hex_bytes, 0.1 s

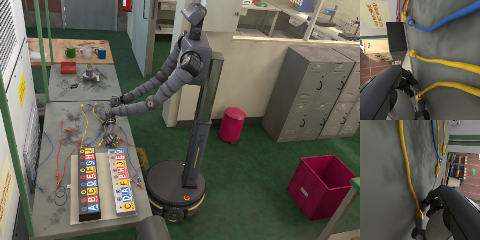R -315 1239 1967, 0 64 77, -99 9 -7, 4, tips 17 33 107, 18 61 108, 6 43 74, -10 40 66, -22 39 59. L -239 1240 1476, 64 64 -42, 54 0 84, 7, tips 17 -29 106, 18 -60 108, 6 -43 74, -10 -40 66, -22 -39 60. Base. Camera 1237, 8 55 83, 99 -14 0

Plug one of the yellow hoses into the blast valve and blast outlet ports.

8047F37FD784815895FFF8008008008027EE8038008008008008008008008008007F281380087380B79EF1B800800800803816801800800800800800800800800800800800800
